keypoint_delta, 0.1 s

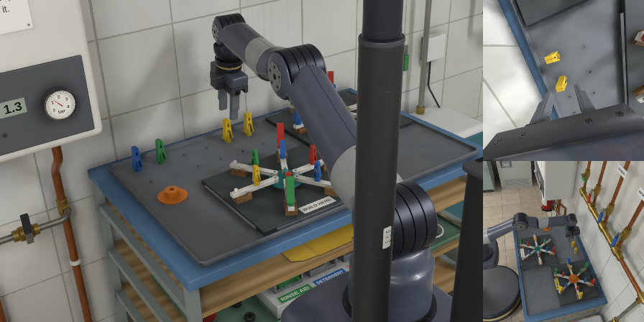R -74 670 1540, -8 99 13, 52 16 -84, 44. Base. Camera 772, -3 47 88, 100 6 0

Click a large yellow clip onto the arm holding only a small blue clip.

R500500500 B500500500
